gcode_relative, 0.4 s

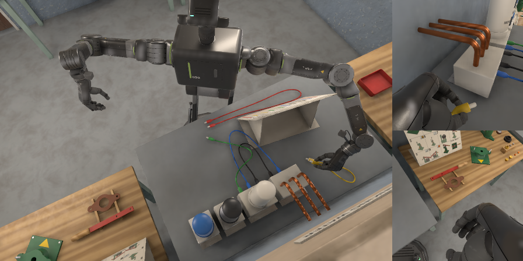R 275 -408 1204, -22 42 -88, 84 -38 -39, 28, tips 15 25 124, 21 69 125, 4 68 125, -12 69 122, -28 71 110. L 312 580 915, -9 -55 -83, -99 14 2, 2, tips 16 -35 124, 16 -61 126, 7 -44 63, -10 -42 56, -22 -42 51. Base. Camera 740 132 2089, -40 -13 -91, -17 98 -6

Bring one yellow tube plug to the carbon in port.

T1 G91 G1 X0.0 Y0.0 Z0.0 A0.0 B0.0 C0.0 S28.2
T2 G91 G1 X-29.8 Y-4.3 Z72.9 A-0.2 B1.3 C-11.8 S0.0
T2 M100 (thumb) 2.5 -14.7 -10.5
T2 M100 (index) 3.3 12.6 -10.7
T2 M100 (ring) 0.1 -1.5 -0.1
